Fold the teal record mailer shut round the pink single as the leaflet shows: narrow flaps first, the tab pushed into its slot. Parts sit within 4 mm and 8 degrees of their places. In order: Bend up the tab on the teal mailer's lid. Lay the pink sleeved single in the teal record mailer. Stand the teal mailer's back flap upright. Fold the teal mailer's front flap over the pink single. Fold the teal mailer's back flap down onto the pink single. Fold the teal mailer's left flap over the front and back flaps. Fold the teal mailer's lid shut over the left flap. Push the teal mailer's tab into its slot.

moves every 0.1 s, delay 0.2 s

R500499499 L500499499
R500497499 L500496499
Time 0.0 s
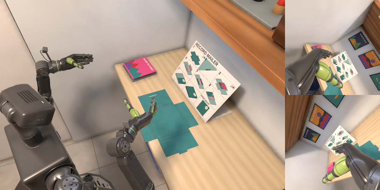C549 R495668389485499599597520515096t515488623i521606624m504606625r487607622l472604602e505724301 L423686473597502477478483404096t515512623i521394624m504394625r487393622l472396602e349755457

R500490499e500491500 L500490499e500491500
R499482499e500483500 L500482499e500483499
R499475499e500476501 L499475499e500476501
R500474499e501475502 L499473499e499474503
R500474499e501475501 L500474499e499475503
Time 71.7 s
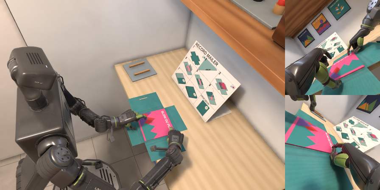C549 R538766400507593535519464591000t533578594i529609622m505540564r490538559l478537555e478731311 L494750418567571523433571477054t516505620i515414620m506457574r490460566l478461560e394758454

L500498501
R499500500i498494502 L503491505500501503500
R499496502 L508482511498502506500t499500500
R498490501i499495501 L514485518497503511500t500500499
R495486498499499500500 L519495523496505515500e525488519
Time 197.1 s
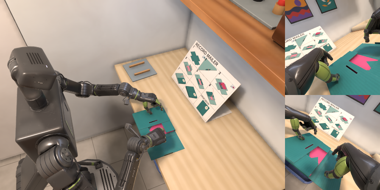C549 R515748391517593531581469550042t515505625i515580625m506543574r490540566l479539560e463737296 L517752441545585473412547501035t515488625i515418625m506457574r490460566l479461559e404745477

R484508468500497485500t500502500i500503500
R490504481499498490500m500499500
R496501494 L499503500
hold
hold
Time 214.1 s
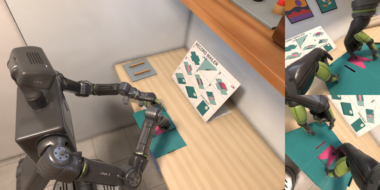C549 R519757410482597486576523561037t516511625i515582625m506543574r490540567l479539560e482729335 L516752442545585474412547501035t515488625i515418625m506457574r490460566l479461559e404745478

Ri499504500
Lt498506500
Ri499505500
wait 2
R500503497
hold
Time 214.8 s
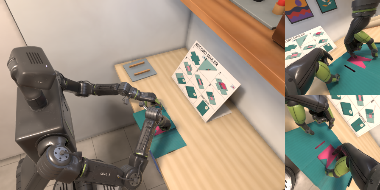C549 R519757410482597486576523561037t516511625i515583625m506543574r490540567l479539560e482729335 L516752442545585474412547501036t516489624i515418625m506457574r490460566l479461559e404745477

R501503496
hold
R501503496 Lt498505501
R501503496
R501504496i499503500
R501504496
Lt498506500
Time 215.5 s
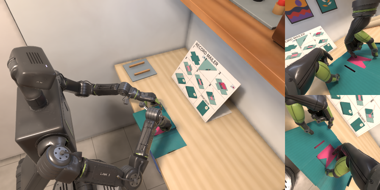C549 R520757409482597486576523561037t516511625i515583625m506543574r490540567l479539560e482729334 L516752442545585473412547501035t515488625i515418625m506457574r490460566l479461559e404745477

hold
Ri499502500
hold
R500502497
R500498497e504495499 Lt498507499
R500492497
R502488493504500496500
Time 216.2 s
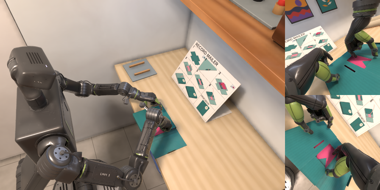C549 R520757409482597486576522561037t516511625i515583625m506543574r490540567l479539560e482729334 L516752442545585473412547501035t515488625i515418625m506457574r490460566l479461559e404745477

R503487489509499490500i501498500
R504490485511499487500
R504492485513499486500
R505494485513499486500i500499500
R505495485513498486500
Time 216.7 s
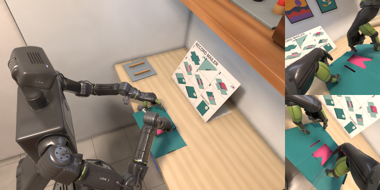C549 R522752405494600495577508563038t516511625i515584625m506543574r490540567l479539560e482730325 L516752442545585473412547501036t515489624i515418625m506457574r490460566l479461559e404745477

R505496484513498485500 Lt499505500
R505498484513499485500
R504502485513498486500
R504506485512498487500
R503510487510498490500 Lt499505501
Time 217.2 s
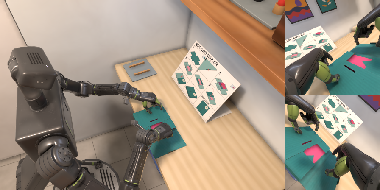C549 R526750397521596518573472563037t516511625i515583625m506543574r490540567l479539560e471736306 L516752442545585474412547501036t515489624i515418625m506457574r490460566l479461559e404745478

R502512490508498492500
R501511494504498495500
R500508497502499498500
R499506500
R499505500 Lt500505500
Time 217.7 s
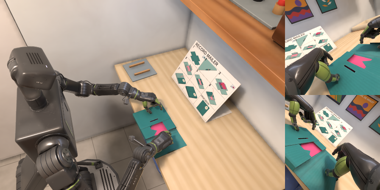C549 R528755392536587534563450559037t516511625i515583625m506543574r490540567l479539560e460739295 L516752442545585474412547501036t515488625i515418625m506457574r490460566l479461559e404745478

R497505500
R494505499t500498500
R493504499 Lt500506499
R492503499t501494500
R491502499t501492500
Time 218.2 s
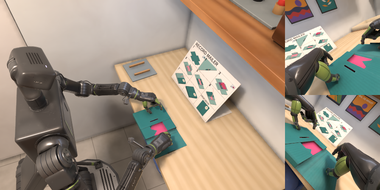C549 R527756391537586535563449559033t514516624i515583625m506543574r490540567l479539560e458740294 L516752442545585474412547501035t515488625i515418625m506457574r490460566l479461559e404745478

R491502499t501491500
Rt502490500
Rt502489500
Rt502489500
Rt502488500
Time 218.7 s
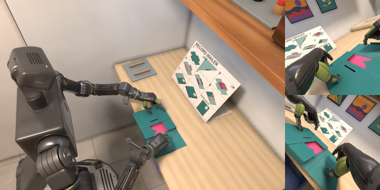C549 R524756391537586535563449559032t514516624i515583625m506543574r490540567l479539560e456741293 L516752442545585474412547501036t516489624i515418625m506457574r490460566l479461559e404745478

R498502500 Lt499505501
R498495501499500501500t502488500 L499502499
R501487503498501503500t502488500
R508486511494502507500t501492500 Lt499505500
R513489519490502511500t499504501
R516492523488503514500t499508501
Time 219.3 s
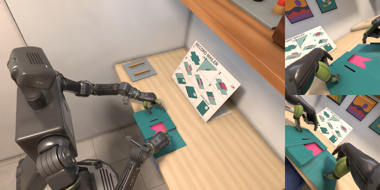C549 R524753392535588533565452560045t516503624i515583625m506543574r490540567l479539560e458740294 L516752442545585474412547501036t515489625i515418625m506457574r490460566l479461559e404745478

R516493523487503514500t499508500
R516494523487503514500
R516495522488503514500
R516495523488503514500 L499502499
R517495523487503514500
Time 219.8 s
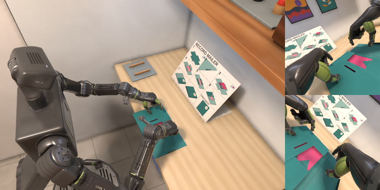C549 R533750403511599511576485563037t515511624i515583625m506543574r490540567l479539560e477733315 L516752442545585474412547501036t516489624i515418625m506457574r490460566l479461559e404745478

R517495522487503513500
R516496521488503513500
R513502519490502511500
R510508514492502509500
R506513507
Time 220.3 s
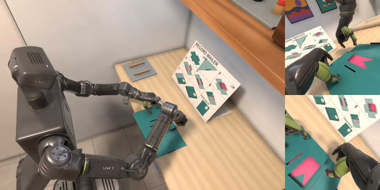C549 R541749414484598489579519558037t515511624i515583625m506543574r490540567l479539560e488719341 L516752442545585474412547501036t516489624i515418625m506457574r490460566l479461559e404745478

R502514501499501501500
R499514498
R497512498
R495507497
R493502496
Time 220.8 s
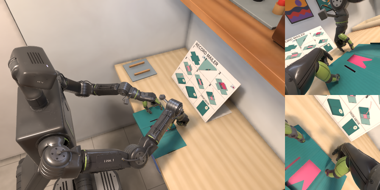C549 R543756417478596484578528556037t515511624i515583625m506543574r490540567l479539560e489714351 L516752442545585474412547501036t516489624i515418625m506457574r490460566l479461559e404745477

R493499496 Lt498505500
R494500496
R494499497
R494499497
R494499497
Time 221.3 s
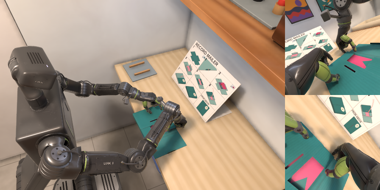C549 R540758415478596484579527555037t515511624i515583625m506543574r490540567l479539560e488717348 L516752442545585474412547501036t515489624i515418625m506457574r490460566l479461559e404745478

R494499497
Ri501497500
Ri501496500
Lt499503499
Ri501495500
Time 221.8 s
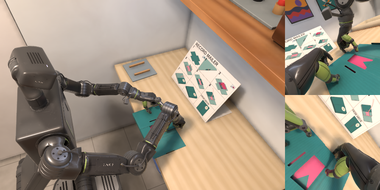C549 R538757414478596484579527555038t515511624i515585625m506543574r490540567l479539560e487719346 L516752442545585473412547501037t515490624i515418625m506457574r490460566l479461559e404745478

hold
R498499499i501495500
Ri501495500 L499501499t499502501
R497499499 Lt499501501
R497499499i501495500 L499501500
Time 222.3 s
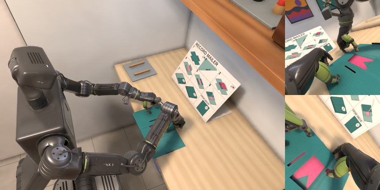C549 R538757414478596484579527555038t515511624i515584625m506543574r490540567l479539560e487719346 L516752442545585474412547501038t515490623i515418625m506457574r490460566l479461559e404745478

R496499498 Lt499500500
R496499498 L498502499
R497499498 Lt499499500
R497499498i500497500 L499501499
Ri500498501
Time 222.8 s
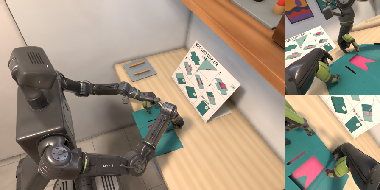C549 R536757414478596484579527555036t515511624i515581625m506543574r490540567l479539560e487720345 L516752442545585474412547501037t515489624i515418625m506457574r490460566l479461559e403745478

hold
hold
hold
R503497500500504500500i500499500
R506494501500508500500 Lt500500501
R505484501500507500500i500501499
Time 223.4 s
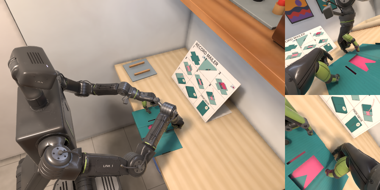C549 R536757414478596484579527555036t515511624i515581626m506543574r490540567l479539560e487720345 L516752442545585474412547501036t515489624i515418625m506457574r490460566l479461559e403745478

R501476499i500502499
R494475491503499496500e505498483 L499501500
R487479481506498491500 L499501500500501500500t500500499
R480487472509497488500i500501500 L500501500
R476494468511497486500 L500500500500501500500
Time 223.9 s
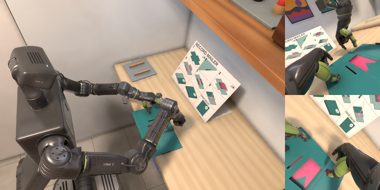C549 R537749413479597488583524550037t515511624i515582625m506543574r490540567l479539560e489717344 L515752442545585473412547501035t516488625i515418625m506457574r490460566l479461559e403745478

R474498466511497485500 L499500501500501500500
R474499466511496485500 L499501501
R473500467511496485500 L499501501t499502500
R473502467511497485500 L499501501t498502500
R471507468511497485500 Lt498503500
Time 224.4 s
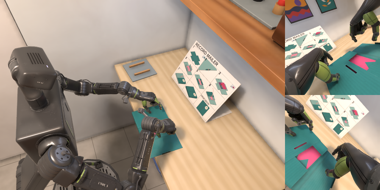C549 R526746398506600505582492556037t515511624i515582625m506543574r490540567l479539560e480730315 L515752443544585473412547503035t517487624i515418625m506457574r490460566l479461559e403744479

R469511469511497486500
R467514470512498486500 Lt497503500
R468515472511498486500e446493450 Lt497504500
R479511483507498491500e467491469
R492504495 L499501501500501500500t496504500
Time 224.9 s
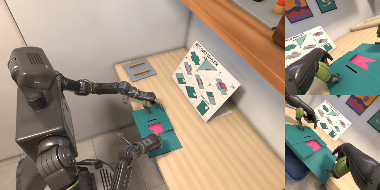C549 R511749382533591525572459555037t515511624i515582625m506543574r490540567l479539560e456735285 L515752443544585472412547503034t517487624i515418625m506457574r490460566l479461559e403744480

hold
hold
Lt497505500
hold
hold
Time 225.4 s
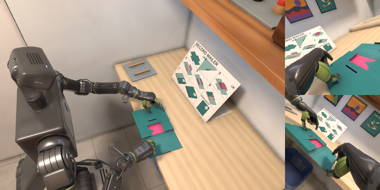C549 R506752378539586531568450554037t515511624i515582625m506543574r490540567l479539560e448732277 L515752443544585472412547503035t516487624i515418625m506457574r490460566l479461559e403744480

R500509500 L499502500
R501519500
R503523500 L499503500
R505520502 Lt496505501
R507514504
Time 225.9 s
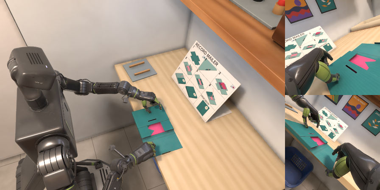C549 R506759378539587531568450554037t515511624i515582625m506543574r490540567l479539560e445734278 L515752443544585472412547503035t516488624i515418625m506457574r490460566l479461559e403744480

R510508504 Lt496506500
R512502505
R511499504
R507494503 Lt496507500
R502489501
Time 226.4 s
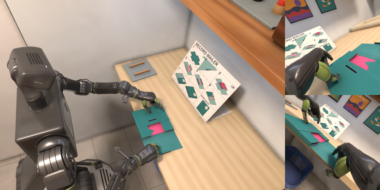C549 R511763380539586531568450554037t515511624i515582625m506543574r490540567l479539560e446737281 L515752443544585472412547503035t516487624i515418625m506457574r490460566l479461559e403744480

R500480501
R499474501t500501500 Lt497507500
R498471504 Lt497508500
R497470508t499502500e516493505
R496469513e519497511
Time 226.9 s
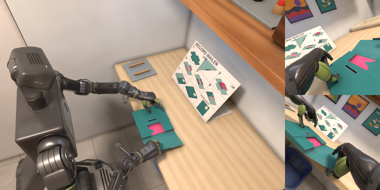C549 R512754380539586531568450554038t516510624i515582625m506543574r490540567l479539560e450734281 L515752443544585472412547503035t515488625i515418625m506457574r490460566l479461559e403744480

R495470517e519502517 Lt497508499
R493474521 Lt497508499
R493476524t500502501
R495480527t500503501
R495484529 Lt497509500
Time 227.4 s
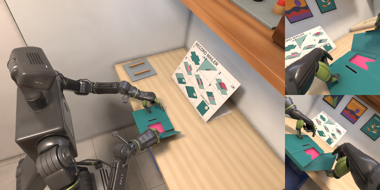C549 R510740388539586531568450553038t514510624i515582625m506543574r490540567l479539560e459734288 L515752443544585472412547503035t515488624i515418625m506457574r490460566l479461559e403744480

R496489531
R496493532
R498497533
R499501532499499500500t501501499
R500505527498496505500
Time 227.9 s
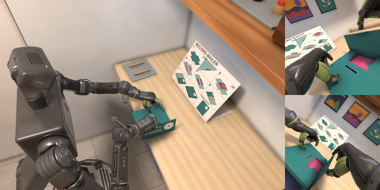C549 R508733404539587531568450554036t514512625i515582625m506543574r490540567l479539560e467740307 L515752443544585472412547503035t515488624i515418625m506457574r490460566l479461559e403744480

R500507521497492511500t502500499
R499509517497490513500t502500500e515488509
R499511516496490514500
R499514515495491514500t503500500
R499515514495492514500
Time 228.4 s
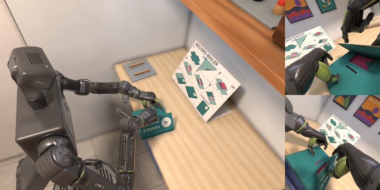C549 R508738417522593530568463564036t514512624i515582625m506543574r490540567l479539560e473738319 L515752443544585472412547503036t516488624i515418625m506457574r490460566l479461559e403744480

R499516513495493515500t502500500
R499516511494493515500
R499517510493494514500
R499517508492495513500
R498514507493495510500t501500501
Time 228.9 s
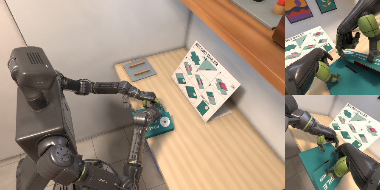C549 R507747424491597522564489576036t516512624i515582625m506543574r490540567l479539560e479734326 L515752443544585472412547503036t516488624i515418625m506457574r490460566l479461559e403744480

R497510506494496508500
R498506503496498504500
Rt500499500
hold
Rt499500500
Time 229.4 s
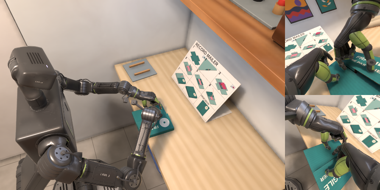C549 R506753426475596510559507580037t516511625i515582625m506543574r490540567l479539560e481731334 L515752443544585472412547503036t516488624i515418625m506457574r490460566l479461559e403744480

hold
R499499500500500500500
R500499499t499500499
R501500496t498500499
R502500493500499500500
R502500492
R503500492
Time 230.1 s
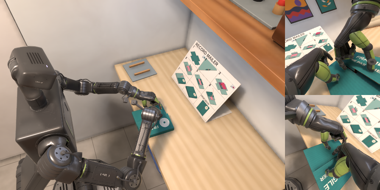C549 R506753426476596510560507580037t516511624i515582625m506543574r490540567l479539560e481731334 L515752443544585472412547503035t516488624i515418625m506457574r490460566l479461559e403744480

R502500492
R502500493
hold
Lt496509499
Rt500500501i499498501
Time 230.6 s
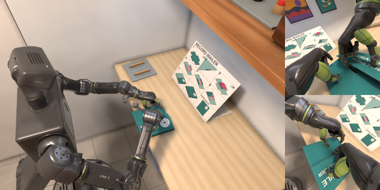C549 R507753422475596510559507581037t515511624i516583625m506543574r490540567l479539560e481731330 L515752443544585472412547503035t516488624i515418625m506457574r490460566l479461559e403744480

hold
Ri499498500
Rt500501500i499499499r500500499
Rt501509499i500493499m500500498r500500498l500500499
Rt501517498i501485499m500500497r500500497l500500497 Lt497508500
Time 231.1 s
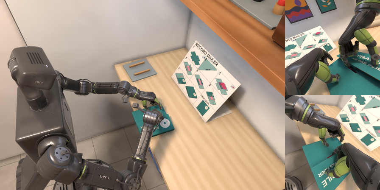C549 R508753422475596510559507581037t514511625i515583626m506543574r490540567l479539560e481731330 L515752443544585472412547503036t516488624i515418625m506457574r490460566l479461559e403744480

Rt501518498i501484499m500500497r500500497
Rt501514499i501487499m500500497r500500497l501500497 Lt497507500
Rt501508499i500491499m500500497r500500497l501501497
Rt501503500i500496499m500500497r500500497
Rt501500500i499498499m500500497r500500497l500500498
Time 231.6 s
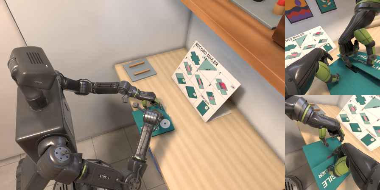C549 R508753422475596509558508581024t514521624i516576626m506543571r490540563l479539557e482731331 L515752443544585472412547503035t516488624i515418625m506457574r490460566l479461559e403744480

Rt501499500i499499499m500500497r500501498l500501498
Rt501497500i499500500m500501498l500501499
Rt501496500i499501500m500501501r500501501l500500501
R500499498m500500503r500501502l500499502
R500499497i500501500m500500504r500500503l500499503
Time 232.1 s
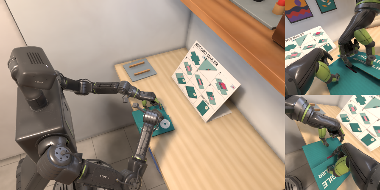C549 R508753422475596509558507581023t514522624i516577625m506544566r490541559l479541553e481731330 L515752443544585472412547503035t516488624i515418625m506457574r490460566l479461559e403744480

Rt500498501
Rm500500502r499500502l500500502
Ri499500500m500500502
R500500500t500499500r500500502l501500501
R499500503
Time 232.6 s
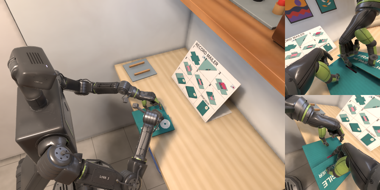C549 R508753421475596510559507581028t515518624i516578625m506544570r490541562l478540556e481731330 L515752443544585472412547503035t516488624i515418625m506457574r490460566l479461559e403744480

R498499505m500500501l501500501
R496499506
R497499506502500499500
R498497502506500496500t500498500m500500502r500500502l500500502
R500496497509500494500t500493500i500504500
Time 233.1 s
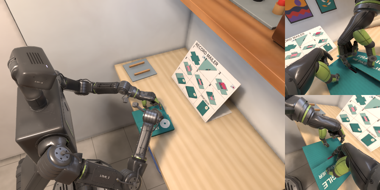C549 R507753423475596510559507581030t515517624i515578625m506544572r490541564l479540558e481731331 L515752443544585472412547503035t516488624i515418625m506457574r490460566l479461559e403744480

R500497494511500493500t500492500l500499501
R500497495510500493500
Rt500496500 Lt497507501
hold
hold
